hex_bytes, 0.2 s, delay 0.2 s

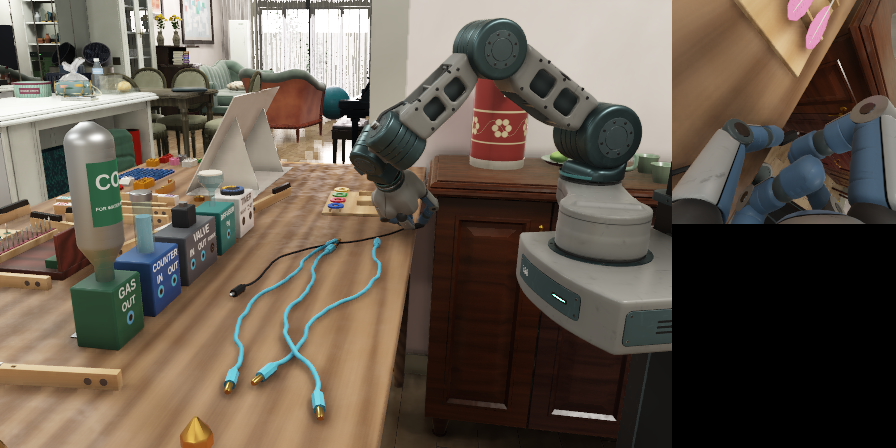R 167 357 1199, 38 69 62, 93 -29 -24, 14, tips 0 -14 157, 21 0 125, 0 20 157, 23 0 99. Base. Camera 380, 0 29 96, 100 0 0

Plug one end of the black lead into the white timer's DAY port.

8528197908156EF7F2E88800800800800800800800800800800800800800800800
